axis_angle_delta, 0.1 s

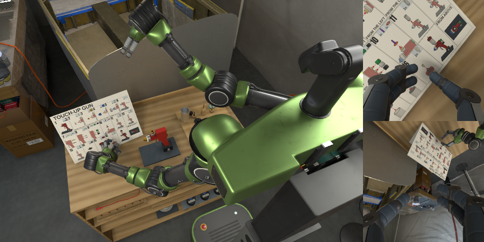R 620 328 1531, 38 41 -83, -79 62 -6, 46, tips 0 -32 146, 12 31 147, -12 31 147. L 604 541 967, 87 -18 -47, -47 -62 -63, 19, tips 0 19 146, 12 -18 147, -12 -18 146. Base. Camera -181 422 2066, 57 -22 -79, -37 -93 -1

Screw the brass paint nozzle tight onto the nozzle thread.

right position: 0.0 0.0 0.0; gripper: 4.6; thumb: 0.0 0.0 0.0; index: 0.0 0.0 0.0; middle: 0.0 0.0 0.0
left position: -0.1 -2.2 1.8; rotation: 0.23 -0.57 -0.79 19.1; gripper: 2.0; thumb: 0.0 0.0 0.0; index: 0.0 0.0 0.0; middle: 0.0 0.0 0.0
base: 0.0 0.0 0.0
